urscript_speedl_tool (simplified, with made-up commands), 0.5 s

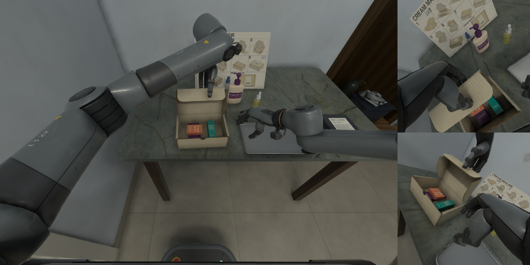R 186 475 421, -24 96 14, -49 -24 84, 55, tips 16 10 123, 27 82 125, 6 81 125, -16 81 121. L 42 379 533, -1 94 -34, 0 -34 -94, 40, tips 17 -18 124, 26 -74 125, 6 -74 124, -15 -70 121. Base. Head 0 50. Camera 1333, 0 76 64, 100 0 0

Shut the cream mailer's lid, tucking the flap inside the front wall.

right: speedl(in_tool([-0.106, 0.132, 0.081, 0.38, 0.42, -0.15]), a=5)
right: rq_move(109)
right: set_thumb([0.001, 0.002, 0.000])
right: set_index([0.000, -0.002, -0.001])
right: set_middle([0.000, 0.000, 0.000])
right: set_ring([0.000, 0.000, 0.000])
left: speedl(in_tool([0.001, -0.001, 0.001, 0.00, 0.00, 0.00]), a=5)
left: rq_move(149)
left: set_thumb([0.000, 0.002, 0.000])
left: set_index([0.000, -0.003, 0.002])
left: set_middle([0.000, -0.002, 0.000])
left: set_ring([-0.002, -0.012, 0.000])
set_base([0.000, 0.000, 0.000])
set_head([0.00, 0.00])
